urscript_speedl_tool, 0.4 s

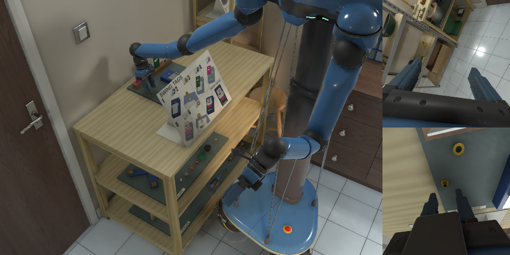R -273 1316 1687, 20 97 -15, 59 0 80, 38. L 81 1073 773, -67 57 -47, 16 74 66, 94. Base. Camera 1380, -3 69 72, 100 4 0

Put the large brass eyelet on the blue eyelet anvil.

speedl(in_tool([0.007, -0.003, 0.029, 0.00, 0.07, 0.02]), a=5) # right
rq_move(171) # right
speedl(in_tool([0.000, 0.000, 0.000, 0.00, 0.00, 0.00]), a=5) # left
rq_move(0) # left
set_base([0.000, 0.000, 0.000])
